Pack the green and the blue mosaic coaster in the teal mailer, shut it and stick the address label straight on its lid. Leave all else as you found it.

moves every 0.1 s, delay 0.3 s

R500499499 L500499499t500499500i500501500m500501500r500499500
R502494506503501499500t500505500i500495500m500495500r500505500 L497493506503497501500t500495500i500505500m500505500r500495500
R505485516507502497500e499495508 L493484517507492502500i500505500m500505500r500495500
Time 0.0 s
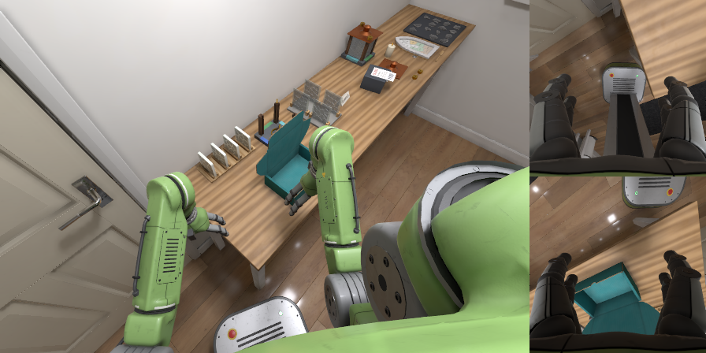C558 R537666333500600500406500465126t518426647i518574647m482574647r482426647e544629260 L454672306500600500594500535126t518574647i518426647m482426647r482574647e451625230 E480557

R511474529511504493500t500504500i500496500m500496500r500504500e499490513 L485473528513486504500t500496500i500505500m500505500r500495500
R519465539516505489500t500502501i500496501m500496501r500504501e498491517 L477464538518482507500t500496501i500506502m500506502r500494502
R525459543519505486500t500513503i500479504m500479504r500521504 L471458541521480509500t500486503i500521504m500521504r500479504
R529454542520506484500t500501500i500498500m500498500r500502500 L467453540522480510500t500499501i500503501m500503501r500497501
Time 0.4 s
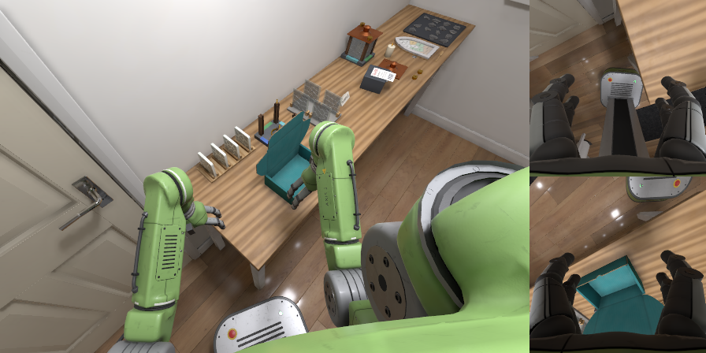C558 R539662338504600507406506467122t518431647i518569647m482569647r482431647e543629262 L452668311498600507590499543122t518569647i518431647m482431647r482569647e451626232 E480557

R531451538521506483500t500509501i500486502m500486502r500514502 L464451535523481511500t500493501i500513501m500513501r500487501
R533449534521506482500t500494498i500510497m500510497r500490497 L462450530523481511500t500506498i500489497m500489497r500511497
R533445529521507481500 L461447525524482512500t500505498
R533443524521507481500t500494498 L461445521524483513500
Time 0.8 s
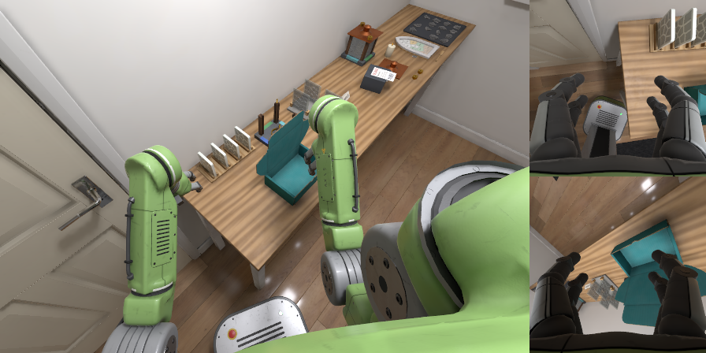C558 R552641359529589535408536483105t518437648i518558649m482558649r482442649e542625272 L436646331476590537572492568103t518562649i518443649m482443649r482557649e451626240 E480557

R532441519520507480500 L462443516524483514500
R530439514519507479500 L463441511524484514500
R528437510519507478500 L466440506523485515500
R525435505519507477500 L468438502523486516500
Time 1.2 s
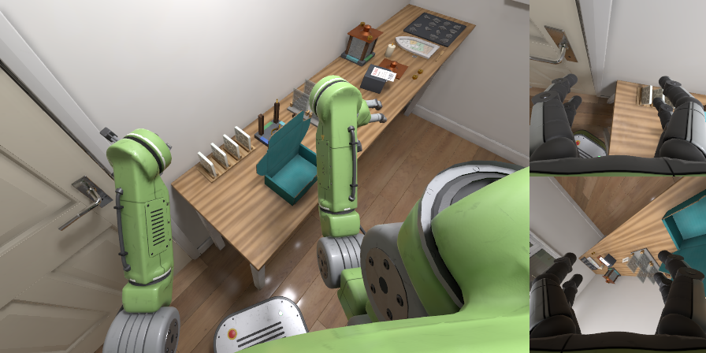C558 R567616372554564554422562506117t518433647i518566647m482566647r482434647e541625279 L418621341449567554555477580117t518567647i518434647m482434647r482566647e451626246 E480557

R521434500518506477500 L472436497523488517500
R517432496517506476500 L476434493522489518500
R512431492516506475500 L481433489522490520500
R506431489515506473500 L486432487521491521500
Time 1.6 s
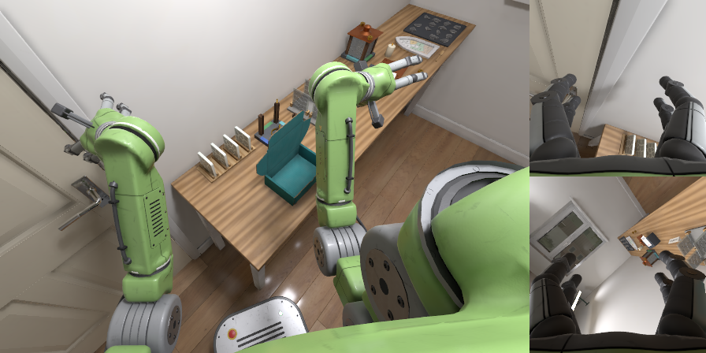C558 R578591375573532560443577529118t518433646i518567647m482567647r482433647e540625283 L405597343428537558546462580118t518567647i518433647m482433647r482567647e451626249 E480557

R498432487514506471500 L493433485520492523500
R491432485512506470500 L500432483519493525500
R482434486510505468500 L509434483517495527500
R473438487508505465500 L518435485515496530500
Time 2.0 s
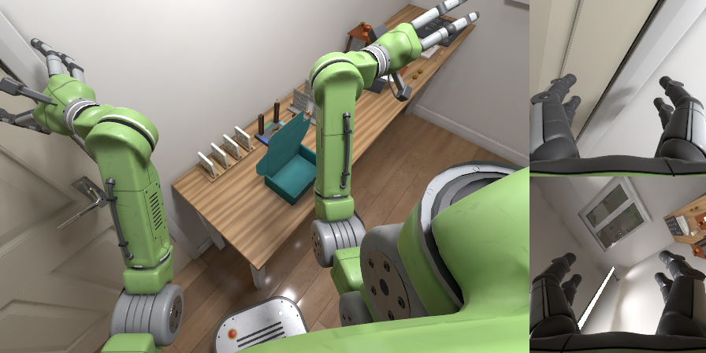C558 R582556372582483555482583553118t518433646i518567647m482567647r482433647e539625288 L396563338415491551548451572118t518567647i518433647m482433647r482567647e451626254 E480557

R464444488505508463500 L529438486511495534500
R457450488502511461500 L538443486506493537500
R452460490499514460500 L545452489501489539500
R449469492497517461500 L550461494497486540500
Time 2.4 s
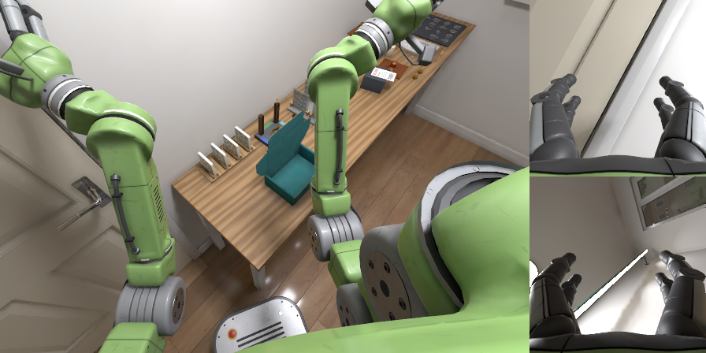C558 R570528366567440543526574562118t518433646i518567647m482567647r482433647e538626291 L404534331425446538563460566118t518567647i518433647m482433647r482567647e451627258 E480557

R447479498495519462500 L555474503493485540500
R445487504494520462500 L557486513489484539500
R445499514491520463500 L553500526485486537500
R446511525488519464500 L548514538481488533500
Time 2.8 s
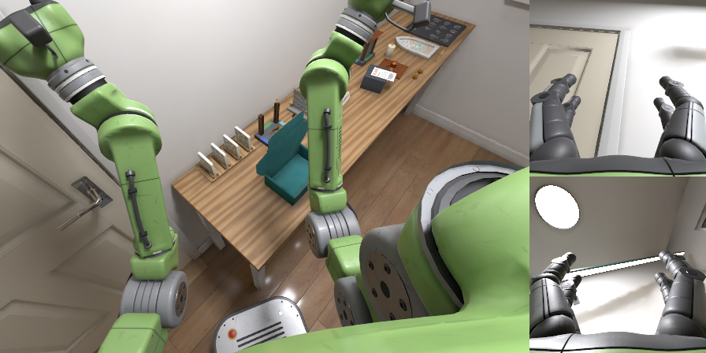C558 R548513363533412534575547547118t518433646i518567647m482567647r482433647e537627293 L426515329460414531561500579118t518567647i518433647m482433647r482567647e451629260 E480557

R454523536484514469500 L534529547478493524500
R465533544480509476500 L520539551475500512500
R475538543479504484500 L510543548475505503500
R482540538479501490500 L504543539477507497500
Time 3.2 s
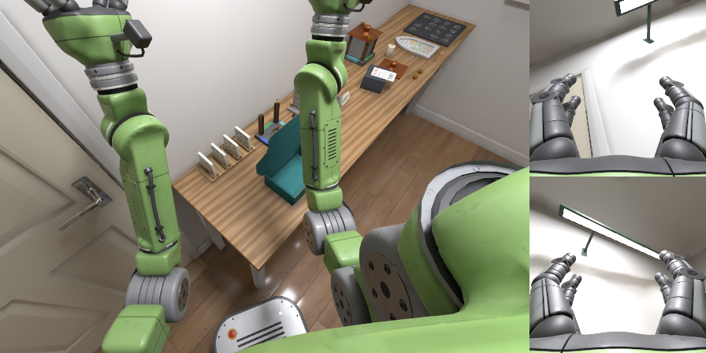C558 R525517374498411546598507519118t518433646i518567647m482567647r482433647e537630294 L447521345494414550537545581118t518567647i518433647m482433647r482567647e451632262 E480557

R486537531481499494500 L500540531480506495500
R491527520486499497500 L499530520485505496500
R495517512491499498500 L499520512490503497500
R497513509493499499500 L498515509493502497500
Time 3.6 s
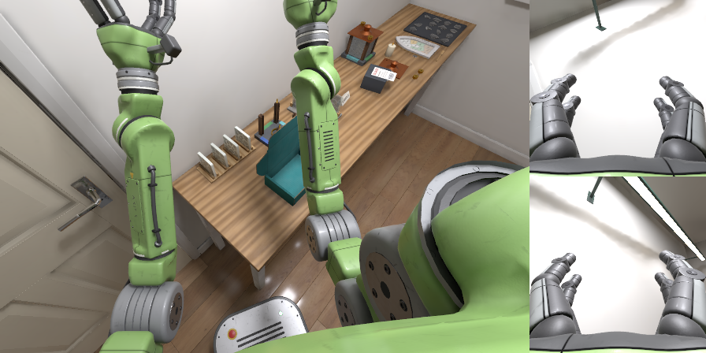C558 R516534392485430570599495516118t518433646i518567647m482567647r482433647e538625289 L449539365498435576544568559118t518567647i518433647m482433647r482567647e451622252 E480557

R498513508494500499500 L499514508494501497500
R498512507494500499500 L499513507494501497500
R498511506495499499500 L499512506494502497500
R497511505495499499500 L499511505494502497500
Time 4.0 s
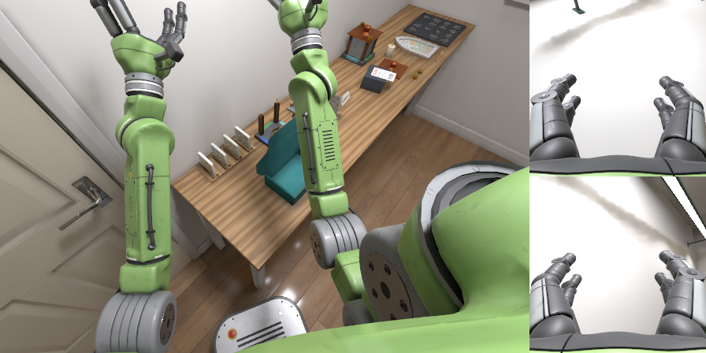C558 R514542398483438577598495517118t518433646i518567647m482567647r482433647e538620284 L449547370498444583550572549118t518567647i518433647m482433647r482567647e451616248 E480557

R497511506494500500500 L499512506494501497500
R497511507494500500500 L499512506494502497500
R497512506494499499500 L500513505494502497500
R497514506493499499500 L498514505493501495500
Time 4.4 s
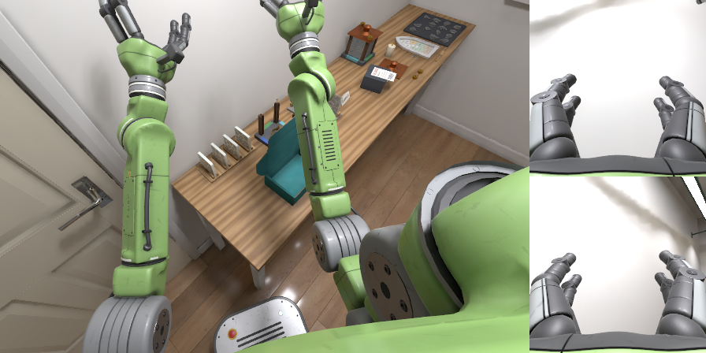C558 R513546401482444581598495518118t518433646i518567647m482567647r482433647e538618284 L448552373498451587554573542118t518567647i518433647m482433647r482567647e451612247 E480557

R497515506492499499500 L496514505491501494500e500505502
R496514504492499500500e500494498 L496514503491500494500e500513505
R496516505492499500500e499504502 L493516504490499493500e500510504
R497512505492500500500e499503503 L492513504490500492500e499502503
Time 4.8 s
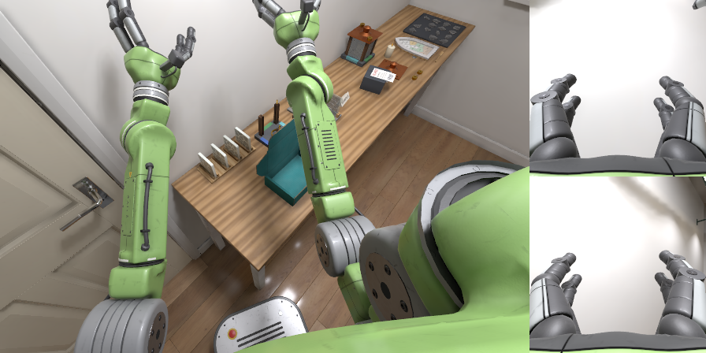C558 R511555405480454587598496520118t518433646i518567647m482567647r482433647e539611280 L448561376499460592559574532118t518567647i518433647m482433647r482567647e451611245 E480557

R497514505492500500500e499504503 L495514504491501493500e499502503
R497515505492499500500 L497514504492501494500e499503504
R494521503485498499500 L491516499487501487500e499503502
R490529498476497499500 L483518492480500478500e497502501
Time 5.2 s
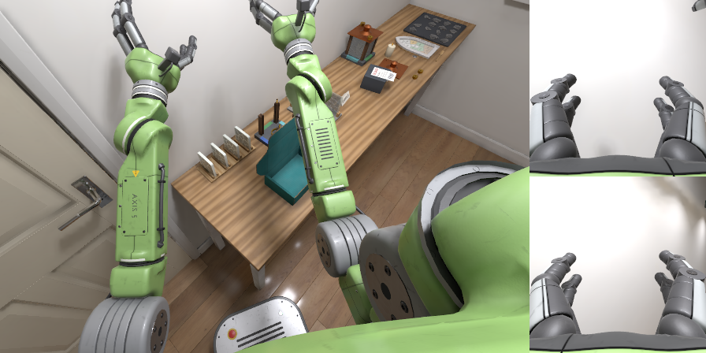C558 R510560408480465591598499521118t518433646i518567647m482567647r482433647e539610280 L446565379496474596567571522118t518567647i518433647m482433647r482567647e451611247 E480557

R488526487473496500500e499496499 L478516481477497473500e496501500
R489515477474496500500e498500499 L474511471478495472500e495499500
R491513469475496498500 L470515464478492473500e494500500
R491517464475496496500e497507504 L468522461477489474500
